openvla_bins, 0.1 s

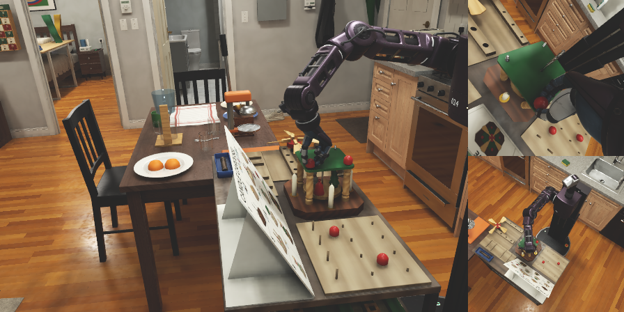R 217 15 1058, -19 93 32, 92 5 40, 21, tips 12 23 104, 20 56 105, 5 56 105, -8 34 52, -17 33 47. Base. Camera 617, -5 -91 -40

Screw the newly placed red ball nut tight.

128 128 128 129 167 145 17 128 128 128 128 128 127 128 128 128 128 128 128 128 128 128 128 128 128
